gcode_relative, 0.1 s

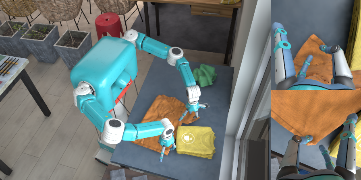R 513 -210 36, 1 0 -100, 100 5 1, 29, tips 0 -21 123, 92 0 112, 0 21 123, -96 0 108. L 563 69 35, 4 -1 -100, 81 -58 4, 30, tips 0 22 123, 94 0 111, 0 -21 123, -93 0 111. Base. Camera 841 -870 1369, -40 54 -74, 87 48 -12

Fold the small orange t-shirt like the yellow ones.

T1 G91 G1 X0.2 Y-0.1 Z-4.4
T2 G91 G1 X0.0 Y-0.3 Z-4.1
